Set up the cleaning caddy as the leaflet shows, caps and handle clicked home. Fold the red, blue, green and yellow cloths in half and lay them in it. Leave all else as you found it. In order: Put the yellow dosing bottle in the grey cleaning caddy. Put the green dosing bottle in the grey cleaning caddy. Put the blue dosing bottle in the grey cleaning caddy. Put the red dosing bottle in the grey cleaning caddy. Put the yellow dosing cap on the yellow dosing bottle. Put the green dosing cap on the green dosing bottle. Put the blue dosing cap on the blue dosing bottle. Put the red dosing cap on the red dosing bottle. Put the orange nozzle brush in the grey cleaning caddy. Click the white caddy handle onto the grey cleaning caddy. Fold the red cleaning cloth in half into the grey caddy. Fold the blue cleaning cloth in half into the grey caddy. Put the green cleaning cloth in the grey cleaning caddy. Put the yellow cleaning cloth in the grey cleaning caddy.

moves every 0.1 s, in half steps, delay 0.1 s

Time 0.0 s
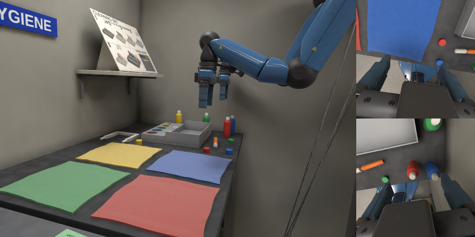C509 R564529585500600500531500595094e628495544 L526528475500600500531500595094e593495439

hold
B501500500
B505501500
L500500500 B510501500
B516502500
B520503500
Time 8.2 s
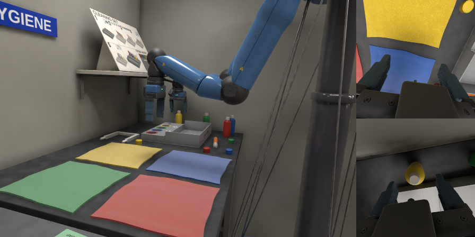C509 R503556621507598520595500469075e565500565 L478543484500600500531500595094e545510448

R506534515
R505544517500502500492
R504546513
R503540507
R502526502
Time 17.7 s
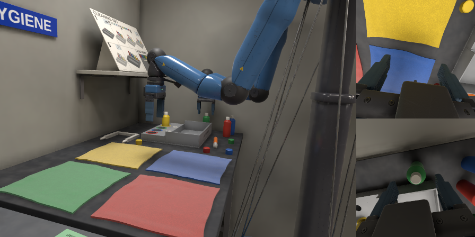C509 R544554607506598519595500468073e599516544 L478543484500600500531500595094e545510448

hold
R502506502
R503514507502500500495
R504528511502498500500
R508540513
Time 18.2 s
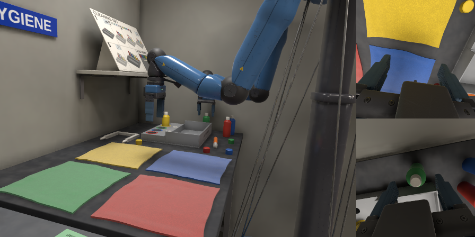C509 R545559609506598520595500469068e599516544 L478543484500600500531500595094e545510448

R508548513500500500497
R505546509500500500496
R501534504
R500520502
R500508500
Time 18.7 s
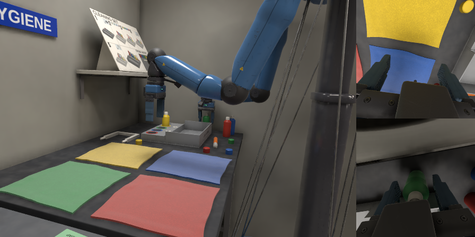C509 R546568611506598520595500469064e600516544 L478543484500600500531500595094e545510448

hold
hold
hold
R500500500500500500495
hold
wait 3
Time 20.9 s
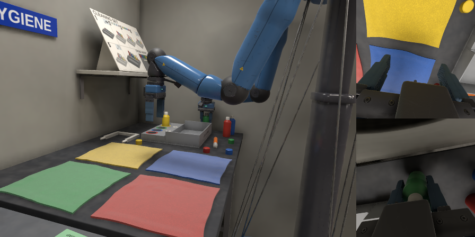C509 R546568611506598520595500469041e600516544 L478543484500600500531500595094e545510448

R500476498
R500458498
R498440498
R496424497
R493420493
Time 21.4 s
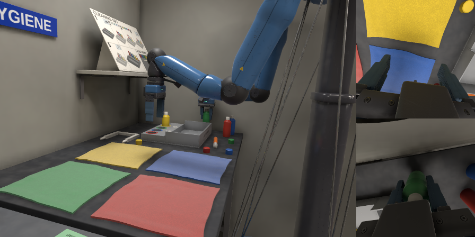C509 R546558610506598520595500469041e599516545 L478543484500600500531500595094e545510448

R470444475
R446474457500500498504
R433490449
R432496446
R430498444
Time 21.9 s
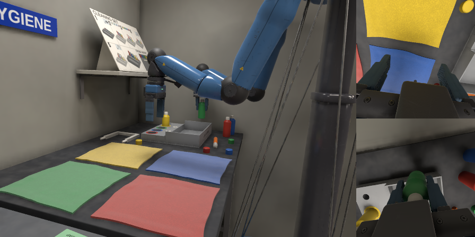C509 R534547600507598521595500469041e592514546 L478543484500600500531500595094e545510448

R430500444
R431500448
R429502450
R426504454
R424506457
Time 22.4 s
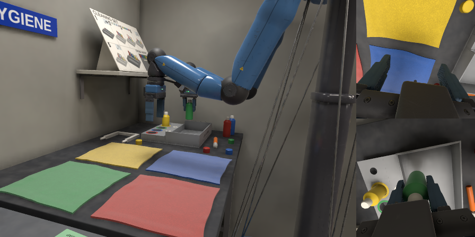C509 R514548585507598521595499469041e580511545 L478543484500600500531500595094e545510448

R423510461
R421512465
R420512467
R422514471
R430518483
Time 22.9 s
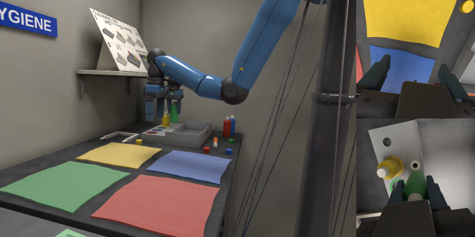C509 R490551575508598521595499469041e563504545 L478543484500600500531500595094e545510448

R440520496
R459518503
R477512506
R491504505
hold
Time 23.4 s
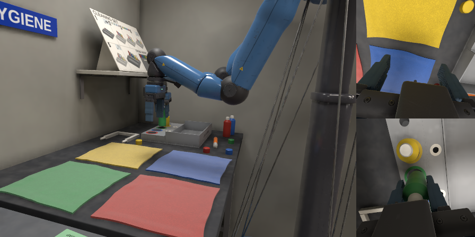C509 R480556574507598520595499469041e555498546 L478543484500600500531500595094e545510448

hold
hold
R500502500
R500506502
R500512502
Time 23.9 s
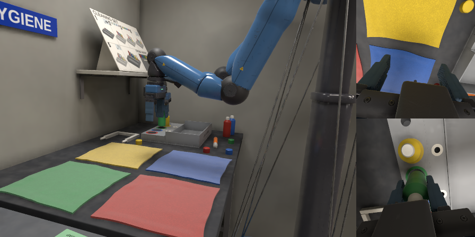C509 R480556575507598520595500469041e555498546 L478543484500600500531500595094e545510448

R500516502
R500520500
R500522500
R502524498
R502524498
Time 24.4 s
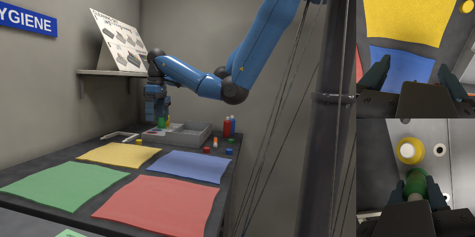C509 R480561575507598520595500469041e554498546 L478543484500600500531500595094e545510448

R500522500
R500518500
R500512500
R500508500
R500502500
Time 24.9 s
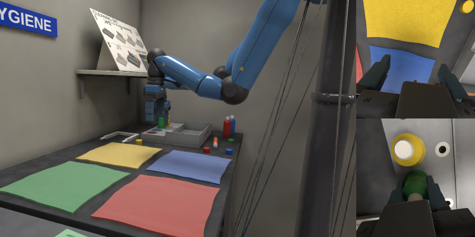C509 R480566575507598520595500469041e553497547 L478543484500600500531500595094e545510448

hold
hold
R500502500500500500526
hold
hold
hold
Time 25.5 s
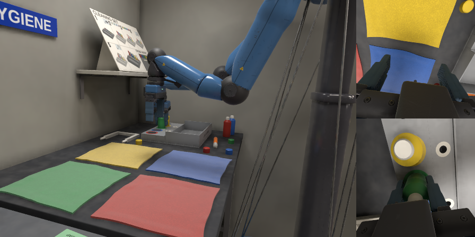C509 R480567575507598520595500469060e554497546 L478543484500600500531500595094e545510448

hold
hold
hold
hold
R502488500
R502476500500500500503
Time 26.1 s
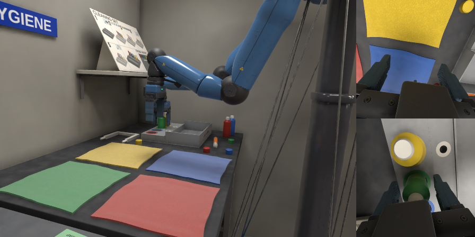C509 R480566575507598520595500469067e554497546 L478543484500600500531500595094e545510448

R502458500
R504440501500500500504
R512426504
R525426506
R553452509
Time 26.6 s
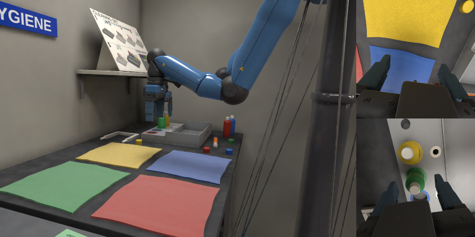C509 R483549575506598520595501470071e557500546 L478543484500600500531500595094e545510448

R579482513
R591496515
R593500515
R591502515
R590502517
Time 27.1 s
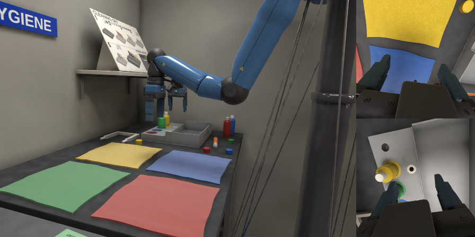C509 R509547580506598520595501470071e577510545 L478543484500600500531500595094e545510448

R589502514
R589502514
R591502515
R591502515
R589500514
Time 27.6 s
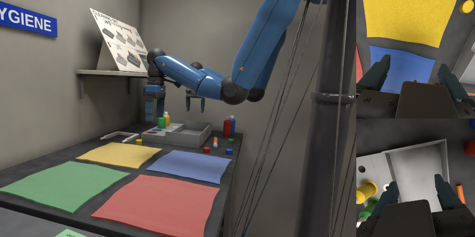C509 R533547584506598520595501470071e596516541 L478543484500600500531500595094e545510448

R589500514
R589502514
R589502516
R589500514
R589500514
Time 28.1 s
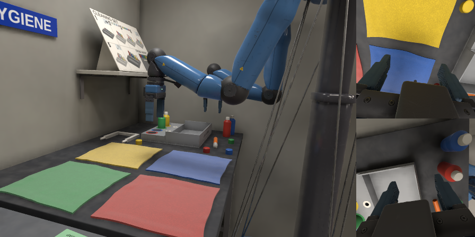C509 R556547588506598520595500469071e613517532 L478543484500600500531500595094e545510448

R589506514
R585512514
R567518511
R536514506
R510506502
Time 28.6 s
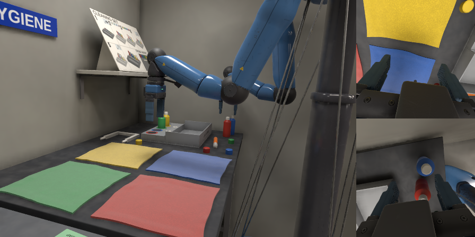C509 R575551591506598520595500469071e621515521 L478543484500600500531500595094e545510448

hold
hold
hold
R502500500500504500500
R502500500500508500500
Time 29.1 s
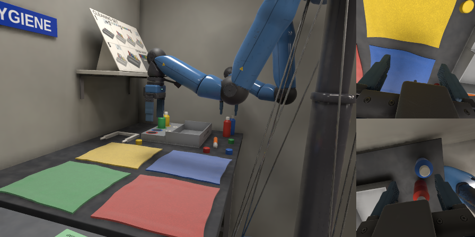C509 R575551591507598520595500468071e621515521 L478543484500600500531500595094e545510448

R500498500502516498500
R500498502502522498500
R501500504504526499500
R502500502505530497500
R504500501503532496500
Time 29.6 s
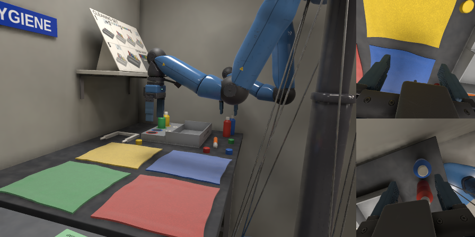C509 R575551592514597521584499446071e620515523 L478543484500600500531500595094e545510448

R504500503502532498500
R508504503505532497500
R512508504505530497500
R515510505502528498500
R518510503502524498500
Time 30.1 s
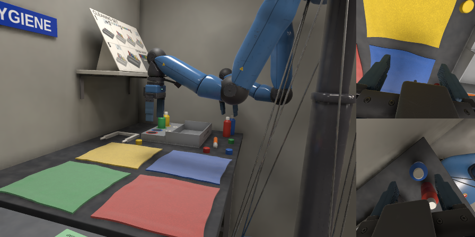C509 R577552593521596519567500426071e618516525 L478543484500600500531500595094e545510448

R514510502500518498500
R510506502500510500500
R504502501
hold
hold
hold
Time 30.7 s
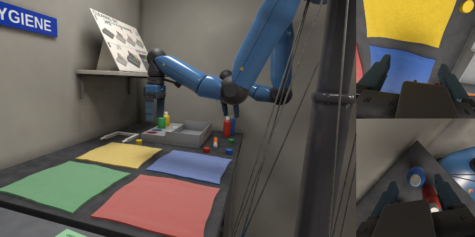C509 R580554593523596517560500420071e618516525 L478543484500600500531500595094e545510448

R502504500
R504510503500500500497
R505520505
R507530505
R509536506
R509540506500502498496
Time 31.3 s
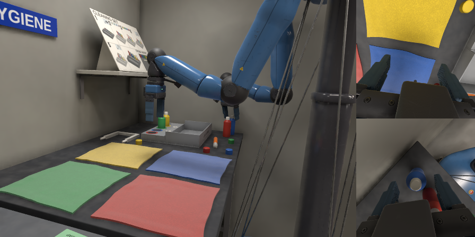C509 R581560595523596517560500420068e618516524 L478543484500600500531500595094e545510448

R505538505
R504532503502500500500
R502522500
R500514500
hold
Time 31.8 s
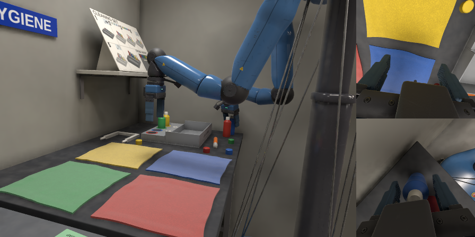C509 R582568595524595518560500420064e619515523 L478543484500600500531500595094e545510448

hold
hold
R500500500500500500495
hold
hold
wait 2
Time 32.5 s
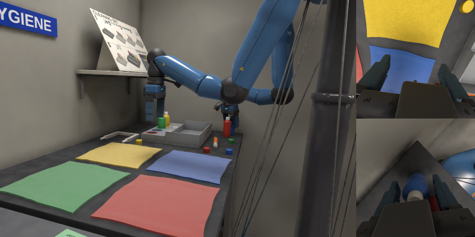C509 R582568595524595518560500420059e619515523 L478543484500600500531500595094e545510448

R500500500500500500495
hold
R500498500500500500495
hold
R500500500500500500495
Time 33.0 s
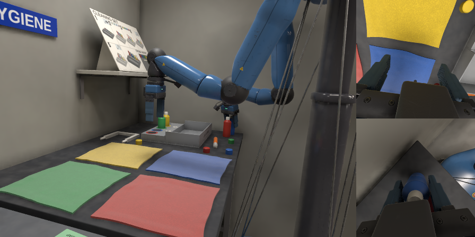C509 R582568595524595518560500420049e619515523 L478543484500600500531500595094e545510448

hold
R502500500500500500495
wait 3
R500500500500500500495
hold
R500500500500500500504
hold
R498494500
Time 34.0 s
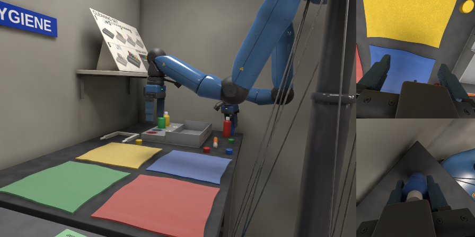C509 R582568595524595518560500420043e619515523 L478543484500600500531500595094e545510448

R498484500
R498466500
R494446501
R488442502500492500500
R483456505498480500500
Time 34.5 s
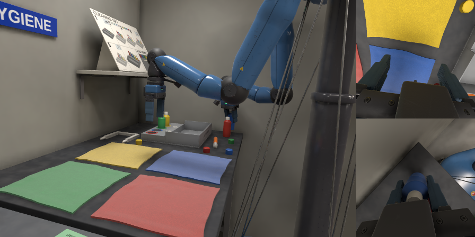C509 R580558596523595519562500421043e618516525 L478543484500600500531500595094e545510448

R479472507498472500500
R476480508500468500500
R474482508500466500500
R472484508500468500500
R465484506500468500500
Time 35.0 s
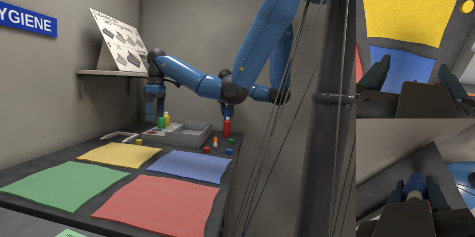C509 R574552598517596524582500443043e616516527 L478543484500600500531500595094e545510448

R455484505500466500500
R443482503500468502500
R429482499500470502500
R422488483500478500500
R418496466500490500500
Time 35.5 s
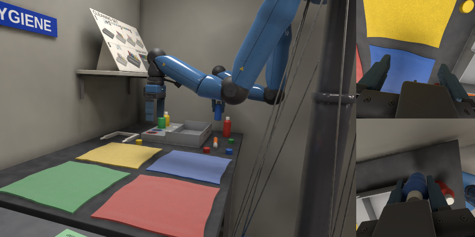C509 R557548597510595528595500468043e611517533 L478543484500600500531500595094e545510448

R418498454
R419498450
R421500451
R421502451
R421502451
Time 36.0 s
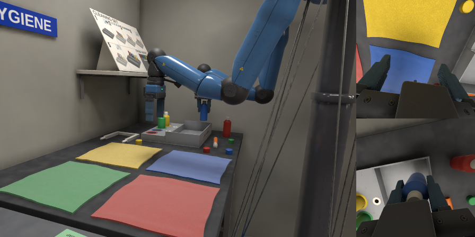C509 R534548583510595529595500469043e599516539 L478543484500600500531500595094e545510448

R421500449
R421500449
R421500451
R419500450
R419500452
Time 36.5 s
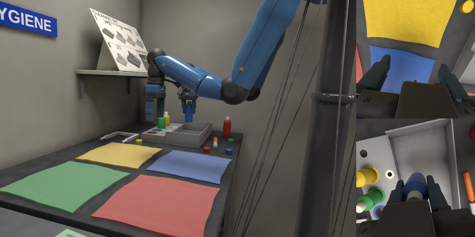C509 R512548569510595528595500469043e583513539 L478543484500600500531500595094e545510448

R418502456
R417508462
R414512468
R411516473
R415518484
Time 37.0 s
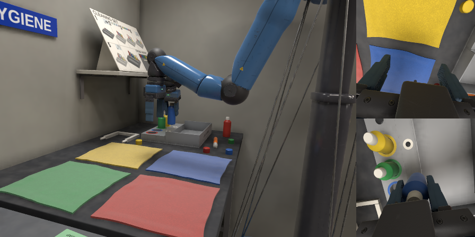C509 R486551559510595528595499469043e562504538 L478543484500600500531500595094e545510448

R426520496
R444518505
R466514509
R485508508
R495502503
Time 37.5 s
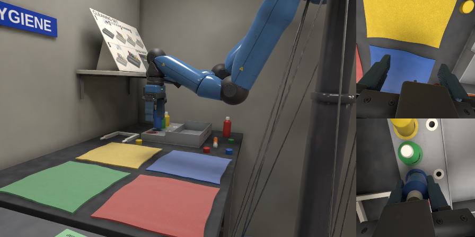C509 R475555559509596528595500469043e550495538 L478543484500600500531500595094e545510448

hold
hold
hold
R500504500
R500506500
R500510500
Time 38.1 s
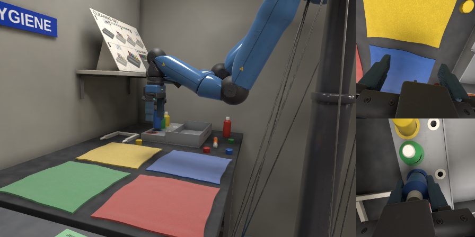C509 R475556559509596528595500469043e550495538 L478543484500600500531500595094e545510448

R500516500
R500520498
R500522498
R500524500
R500524500
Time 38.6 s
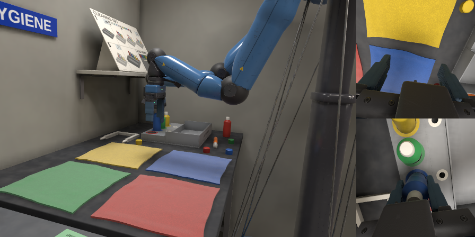C509 R475562559509596528595500469043e549494538 L478543484500600500531500595094e545510448

R502522500
R502518500
R500512500
R500508500
hold
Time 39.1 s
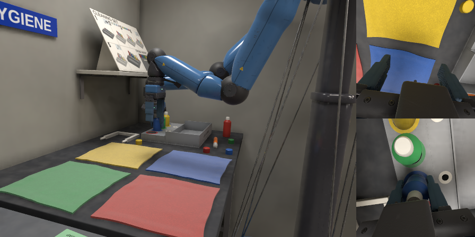C509 R475566559509596528595500469043e548493538 L478543484500600500531500595094e545510448

hold
R500502500500500500525
hold
hold
hold
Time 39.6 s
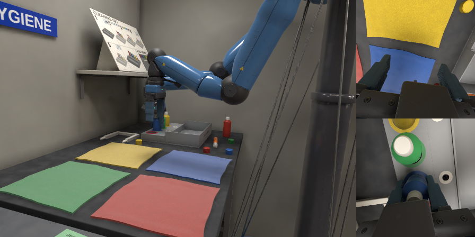C509 R475567559509596528595500469057e548493538 L478543484500600500531500595094e545510448

hold
hold
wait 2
R500490498
R501476496500500500503
R501458494
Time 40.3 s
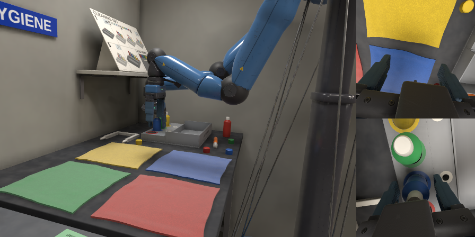C509 R475564559509596528595500469068e548494538 L478543484500600500531500595094e545510448

R501442494
R511432492
R528436492498500500500
R556464495494500501500
R577494498491500503500
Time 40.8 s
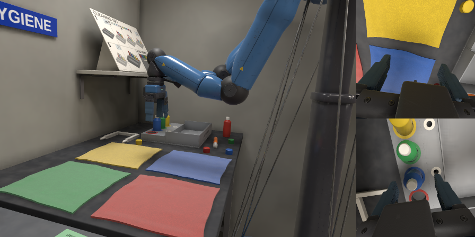C509 R481549557508596526595501469071e556500538 L478543484500600500531500595094e545510448

R589508502492500501500
R588508504494502501500
R588510508496504499500
R589508512498506498500
R589506512498508498500
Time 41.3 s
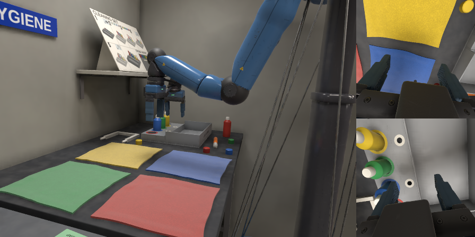C509 R503551559507598521595501467071e579511538 L478543484500600500531500595094e545510448

R587504512500508500500
R587504514500506500500
R587504514500506498500
R587504512500506498500
R587504512500506500500
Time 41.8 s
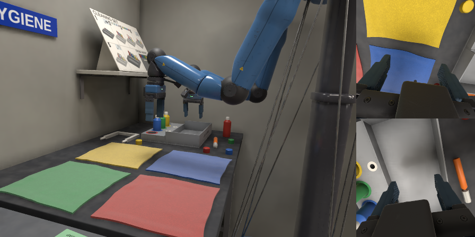C509 R529552563508598520592500461071e600516537 L478543484500600500531500595094e545510448

R587504514500506500500
R587504514500506498500
R587504512500506498500
R585504514500508500500
R584504518500506500500
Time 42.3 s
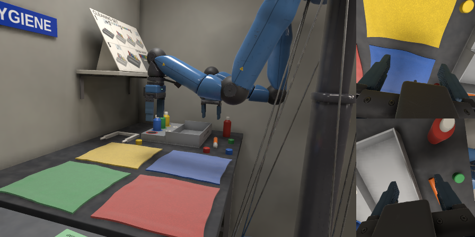C509 R551553566509598519590500456071e621516531 L478543484500600500531500595094e545510448

R581504523500506500500
R566502533
R548502540
R531502535500500498500
R516502525
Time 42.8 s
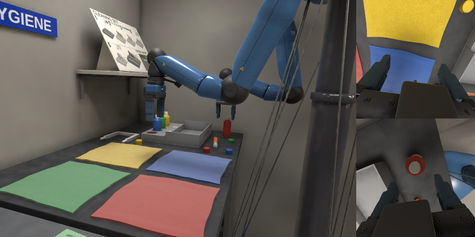C509 R569554575509598518588500453071e629513522 L478543484500600500531500595094e545510448

hold
hold
R500498500
hold
R500500500
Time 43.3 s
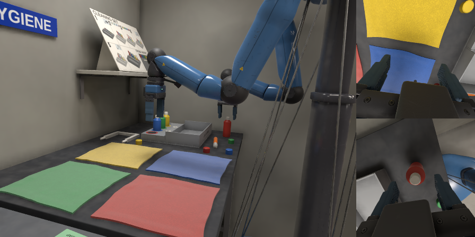C509 R570554577510598518588500453071e628514521 L478543484500600500531500595094e545510448

R502506502
R503516507500500500497
R506530511
R508542511
R507546509
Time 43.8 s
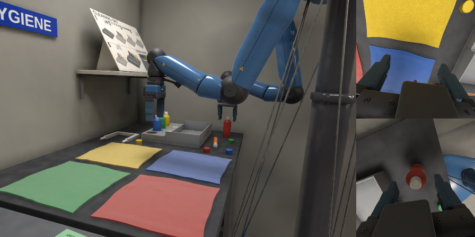C509 R571559579510598518588500453071e628513520 L478543484500600500531500595094e545510448

R505544507500500500496
R503534505
R502520502
R500508500
R500502500
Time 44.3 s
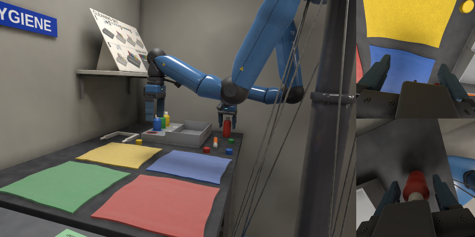C509 R572568580510598518588500453064e628513519 L478543484500600500531500595094e545510448

hold
hold
R502500500500500500495
hold
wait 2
R500498500500500500495
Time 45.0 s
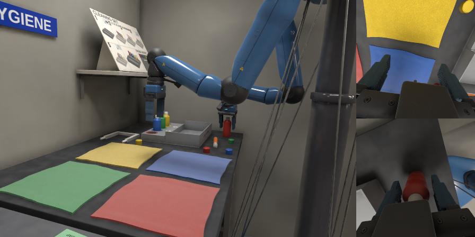C509 R572568580510598518588500453054e628513519 L478543484500600500531500595094e545510448

hold
R500500500500500500495
hold
R500500500500500500495
hold
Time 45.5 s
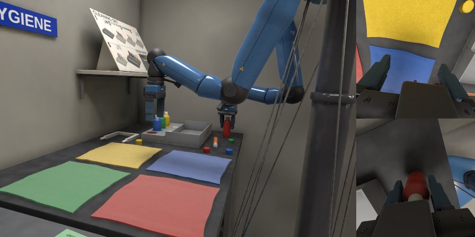C509 R572568580510598518588500453044e628513519 L478543484500600500531500595094e545510448

R500500500500500500495
hold
R500500500500500500495
hold
R500500500500500500495
hold
R500500500500500500504
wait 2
R500490500500496500500
R498476500500492500500
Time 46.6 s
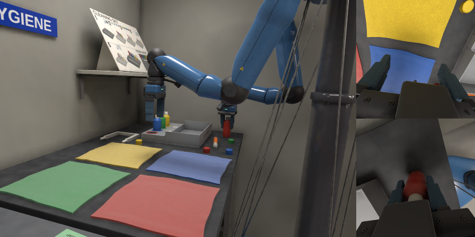C509 R572568580510598518588500453041e628513519 L478543484500600500531500595094e545510448

R496456499500486500500
R492442501500480500500
R484440499500474500500
R474448498500470500500
R466462497500468500500
